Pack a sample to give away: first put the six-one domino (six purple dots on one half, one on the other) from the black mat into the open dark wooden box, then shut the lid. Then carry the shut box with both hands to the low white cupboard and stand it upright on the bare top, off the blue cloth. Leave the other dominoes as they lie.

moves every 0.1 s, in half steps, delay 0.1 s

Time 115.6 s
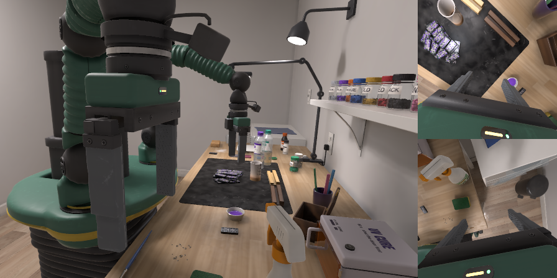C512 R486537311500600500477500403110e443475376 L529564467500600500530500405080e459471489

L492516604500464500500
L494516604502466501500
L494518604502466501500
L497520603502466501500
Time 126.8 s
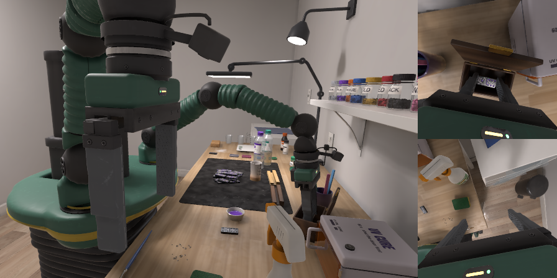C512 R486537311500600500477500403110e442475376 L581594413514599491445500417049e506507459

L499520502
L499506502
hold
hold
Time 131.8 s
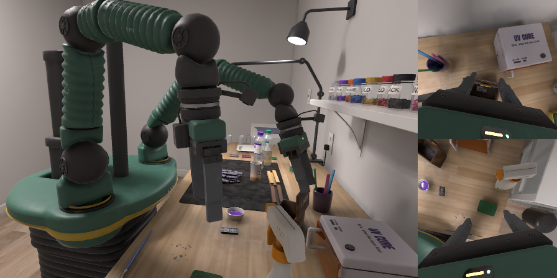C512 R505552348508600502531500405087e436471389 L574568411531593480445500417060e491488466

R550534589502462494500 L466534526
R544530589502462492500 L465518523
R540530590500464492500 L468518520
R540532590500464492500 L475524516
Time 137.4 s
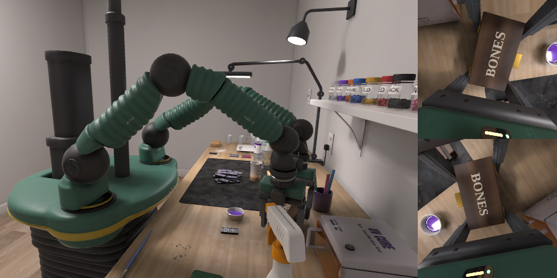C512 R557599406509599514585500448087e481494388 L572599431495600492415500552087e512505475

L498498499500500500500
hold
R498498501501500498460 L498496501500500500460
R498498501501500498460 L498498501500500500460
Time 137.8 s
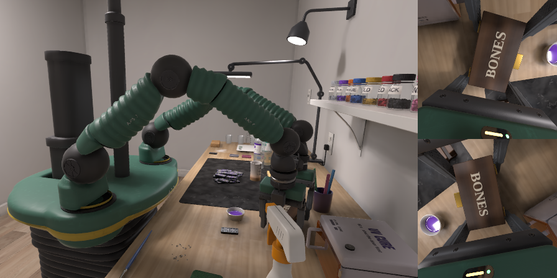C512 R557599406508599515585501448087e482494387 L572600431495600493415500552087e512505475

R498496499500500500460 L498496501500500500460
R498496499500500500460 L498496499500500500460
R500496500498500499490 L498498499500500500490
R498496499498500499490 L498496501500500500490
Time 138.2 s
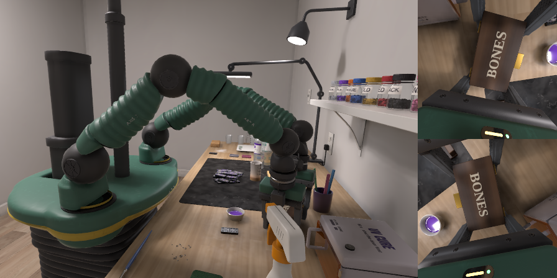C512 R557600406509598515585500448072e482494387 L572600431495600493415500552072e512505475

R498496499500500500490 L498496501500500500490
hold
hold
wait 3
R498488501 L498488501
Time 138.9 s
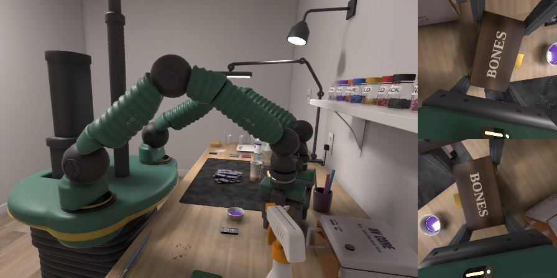C512 R557599406509598515585500448072e482494387 L572600431495600492415500552072e512505475

R496478501 L495478503
R489460501500498500500 L487460503500498500500
R481446501500496500500 L478446504500496500500
R470434502500492500500 L463434506500492500500
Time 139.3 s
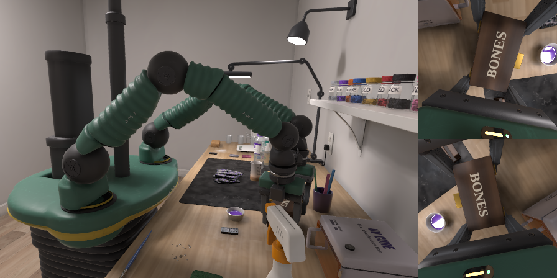C512 R555594406509598515586500449072e480492387 L570595431495600492414500551072e510503475

R462430502500488500500 L450430509500488500500
R451436505500486500500 L437436512500486500500
R440446506499484502500 L426446513500484500500
R434462507499482502500 L415462514501482502500
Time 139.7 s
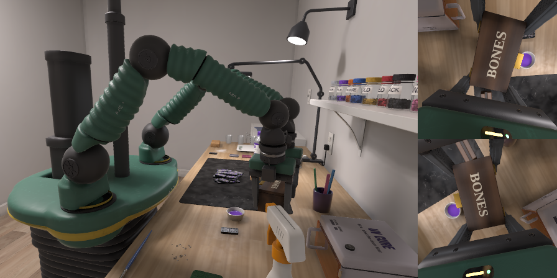C512 R547581407508598516590499457072e471485387 L560582433497600492410501543072e501491479

R429474508499480502500 L409474514501480502500
R429482508499480502500 L409482514502480501500
R434486507498482501500 L415486514502482501500
R448490507498486501500 L435490511502486501500
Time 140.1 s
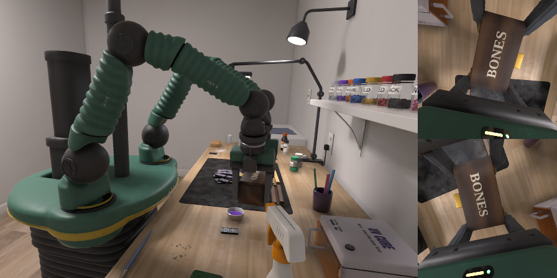C512 R533577408506598517596500470072e459478388 L542577436498600491404500529072e485480482

R465492505498490501500 L456492509501490502500
R483496502 L478494504
R494498500
hold
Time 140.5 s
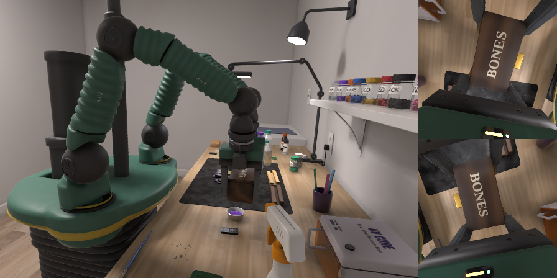C512 R527576409504598517597500476072e453475390 L534576437498600491403500523072e477476484

L498496501500500500500
hold
hold
B498502500
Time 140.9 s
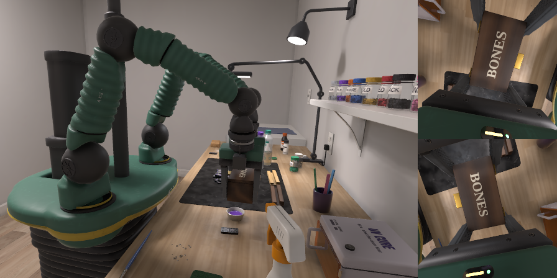C512 R527576409504598517597500476072e453475390 L534576437498600491403500523072e477476484

B494506501
B487513502
B479521503
R495494509498500499500 B472528504
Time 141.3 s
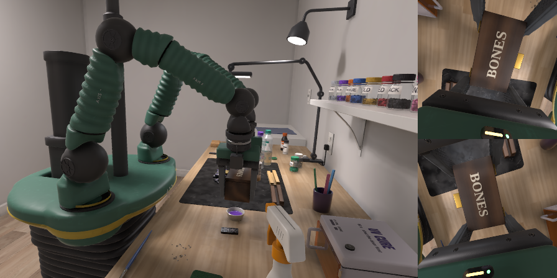C512 R524576413504598518597501477072e451475393 L531577441498600492403499523072e475476487

B466534505
B461538505
B458542506
L498494501 B455544507
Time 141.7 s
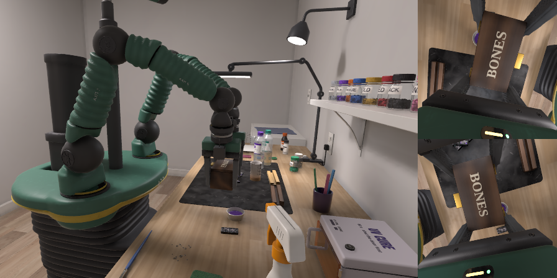C512 R513576434503598517598500478072e442475411 L519576462498600491402500522072e463476505

B452546507
B451547506
B452548506
B454546507
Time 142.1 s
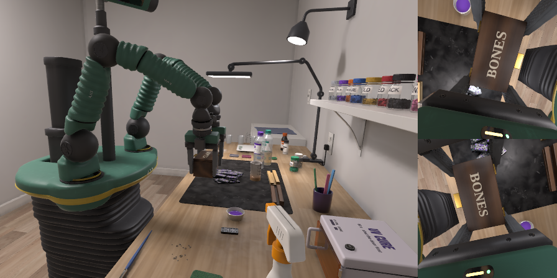C512 R497576460503598517598500480072e427475435 L503576489498600492402500520072e447476530

B456543507
B460539506
B465535505
B471529504
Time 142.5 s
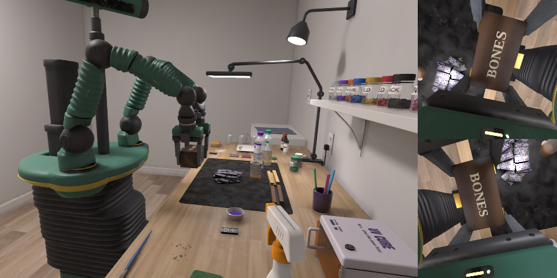C512 R483576484503598517598500482072e413475458 L489576513498600491402500518072e431476553

B476523503
B483517502
B490510502
B497505501
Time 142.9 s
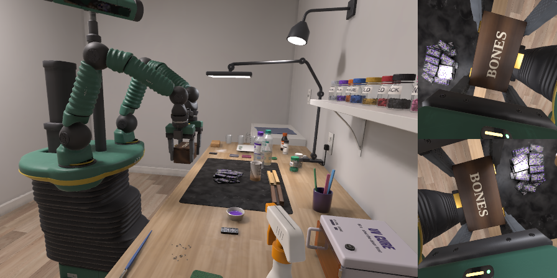C512 R476576495503598517598500483072e405475471 L481576524498600491401500517072e422476566

B500508500
B501519499
B500532499
B500544500
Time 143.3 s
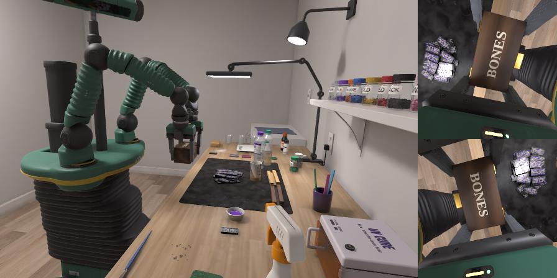C512 R477576499503598519598500483072e405475475 L482576528498600493401500517072e422476571

B500552500
B500558499
B500562499
B500564499
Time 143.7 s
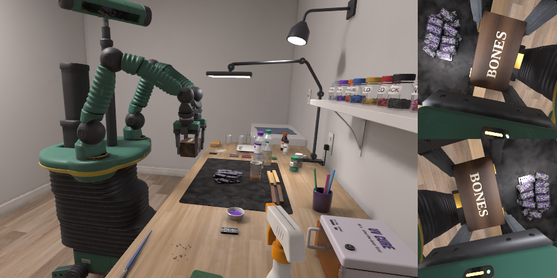C512 R481576524503598517598500483072e408475497 L486576553498600491401500517072e425476593

B500564499
B500562499
B500558500
B500552500
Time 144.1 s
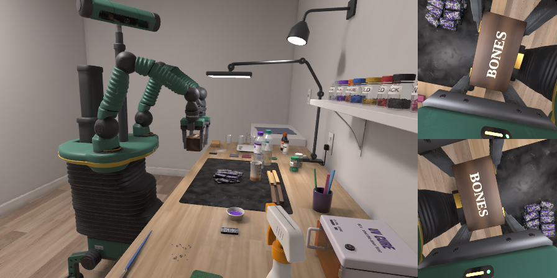C512 R485576551503598517598500482072e413475525 L490576580498600491402500517072e430476620

B500544500
B500534499
B500523499
B500511500
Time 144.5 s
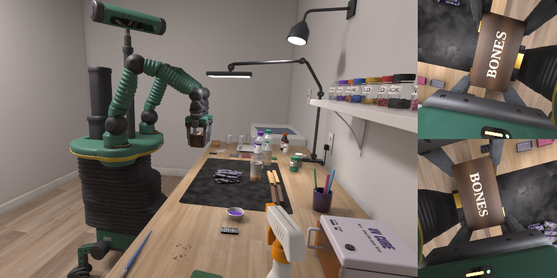C512 R488576570503599517598500482072e416475544 L494576598498600491402500518072e433476639

B501504500
B501505500
B502512499
B503520497
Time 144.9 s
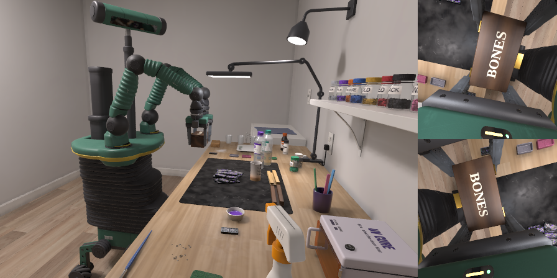C512 R489576570503598518598500482072e417475547 L494576599498600492402500518072e434476642

B504526497
B505531496
B506535496
B507540495
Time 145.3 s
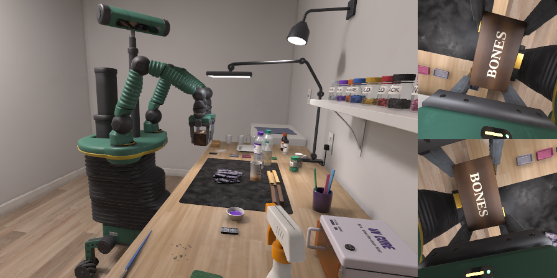C512 R493576582503598517598500481072e420475557 L498576610498600491402500519072e438476652

B507545494
B508550494
B509554494
B510558493
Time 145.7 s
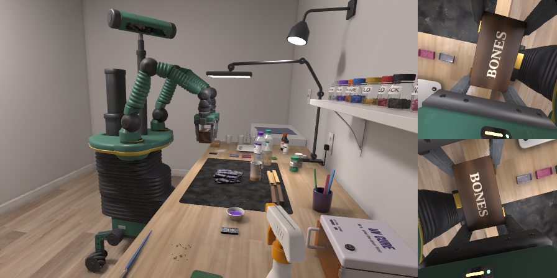C512 R498576596503598518598500480072e426475575 L504576625498600492402500520072e445476670

B510561492
B510564492
B511567492
B512569492
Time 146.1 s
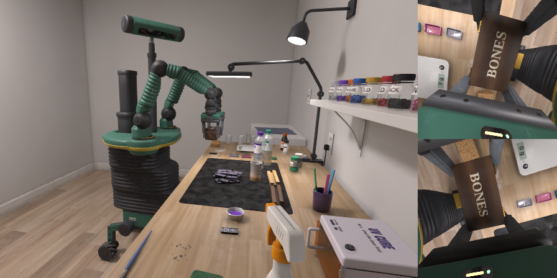C512 R507576619504598517597500477072e434475600 L513576648498600492403500522072e456476694

B512570492
B512571492
B512572491
B512572491
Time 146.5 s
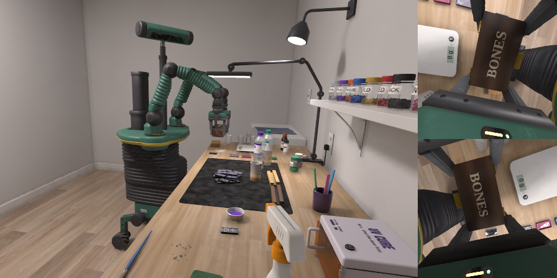C512 R519576649504598517597500475072e444475628 L527576677498600492403500525072e469476721

B511572491
B511571492
B511570492
B512567492
